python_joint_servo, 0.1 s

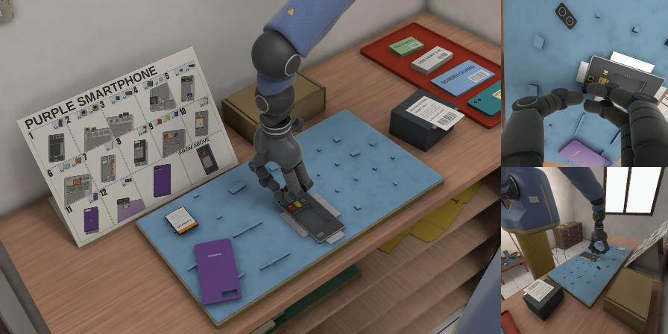R joints 107 13 -127 109 -54 5 -5, 674 13 56, 1 1 -100, -99 -12 -1, 1, tips 0 -13 158, 15 13 160, -15 9 159. Torso joints 710. Camera -46 645 1034, 58 -45 -68, -67 -74 -8
arm.servo_j([1.873, 0.235, -2.208, 1.902, -0.942, 0.095, -0.083])
arm.gripper.move(0.001)
arm.move_thumb(0.000, -0.013, 0.158)
arm.move_index(0.015, 0.013, 0.160)
arm.move_middle(-0.015, 0.009, 0.159)
torso.move(0.710)

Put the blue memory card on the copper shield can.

arm.servo_j([1.910, 0.234, -2.259, 1.946, -0.887, 0.097, -0.432])
arm.gripper.move(0.000)
arm.move_thumb(0.000, -0.011, 0.158)
arm.move_index(0.015, 0.011, 0.159)
arm.move_middle(-0.015, 0.010, 0.159)
